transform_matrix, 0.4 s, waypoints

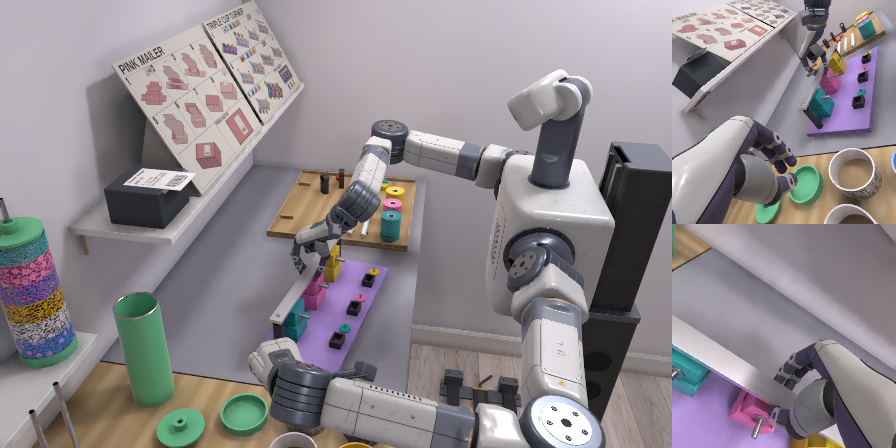R 539 13 115, 3 2 -100, 99 -16 2, 22, tips 14 27 124, 24 64 125, 6 64 125, -10 43 56, -22 42 51. L 489 424 172, 17 -29 -94, -47 81 -34, 5, tips 15 -37 124, 24 -57 125, 6 -56 126, -10 -40 66, -22 -39 60. Base. Camera 290 1060 861, 15 -85 -50, -98 -18 1
right matrix: 0.163 0.986 0.027 0.539 0.986 -0.164 0.022 0.013 0.027 0.023 -0.999 0.115; gripper: 0.022; thumb: 0.014 0.027 0.124; index: 0.024 0.064 0.125; middle: 0.006 0.064 0.125; ring: -0.010 0.043 0.056; little: -0.022 0.042 0.051
left matrix: -0.866 -0.470 0.173 0.489 -0.500 0.815 -0.293 0.424 -0.003 -0.340 -0.940 0.172; gripper: 0.005; thumb: 0.015 -0.037 0.124; index: 0.024 -0.057 0.125; middle: 0.006 -0.056 0.126; ring: -0.010 -0.040 0.066; little: -0.022 -0.039 0.060
base: 0.000 0.000 0.000

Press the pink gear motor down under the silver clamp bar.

right matrix: 0.163 0.986 0.023 0.538 0.986 -0.164 0.012 0.013 0.015 0.021 -1.000 0.112; gripper: 0.027; thumb: 0.014 0.023 0.124; index: 0.024 0.067 0.126; middle: 0.006 0.068 0.125; ring: -0.011 0.043 0.055; little: -0.021 0.041 0.052
left matrix: -0.865 -0.472 0.172 0.489 -0.502 0.813 -0.296 0.424 0.000 -0.342 -0.940 0.172; middle: 0.006 -0.056 0.125; little: -0.021 -0.039 0.060
base: 0.000 0.000 0.001
